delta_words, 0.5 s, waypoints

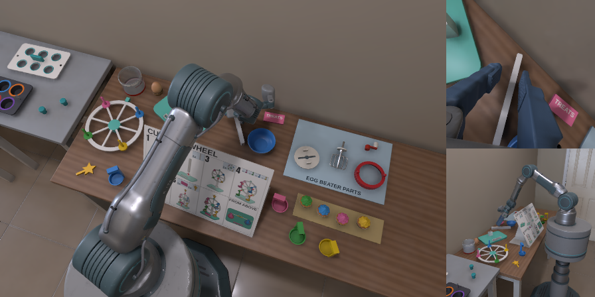R 26 1101 696, -10 83 54, 98 0 19, 36. Base. Camera 1161, -3 90 43, 100 3 0

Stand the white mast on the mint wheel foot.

R left 3 down 42 near 1 tipaway 1 B500500500
